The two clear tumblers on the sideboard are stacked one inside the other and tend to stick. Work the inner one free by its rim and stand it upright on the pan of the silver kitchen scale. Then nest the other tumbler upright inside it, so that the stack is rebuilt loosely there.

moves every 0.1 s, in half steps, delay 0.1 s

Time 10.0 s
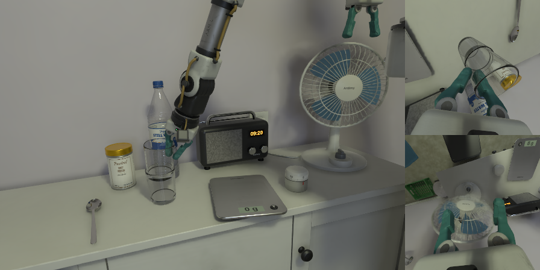C515 R603491430500600500404500472072e661400392 L478559412462591518411459518004e534444385

L505492505471500510500
L502490502473500509500
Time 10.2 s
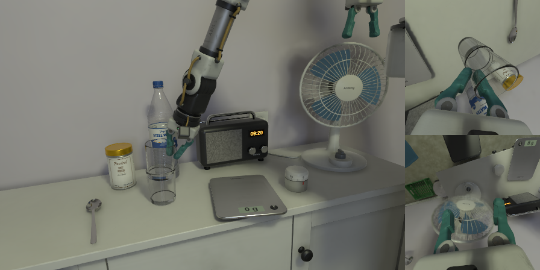C515 R603491430500600500404500472072e661400392 L478559413460591511412459522004e537445391

R504498497 L501492494483500507500
L498492490
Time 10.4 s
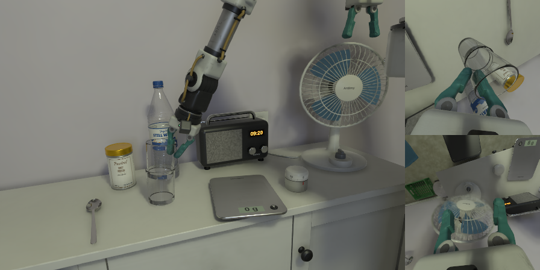C515 R603491430500600500404500472072e661400392 L478559414458591502412459526004e542446398

L499494486510500500500
L500492488522500496500
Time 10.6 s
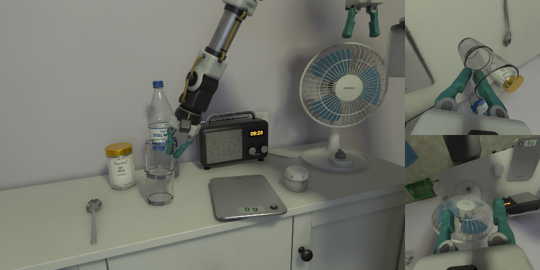C515 R603491430500600500404500472072e661400392 L478559413458591502413459526004e543447399

L503492493524500495500
L502490500516500497500
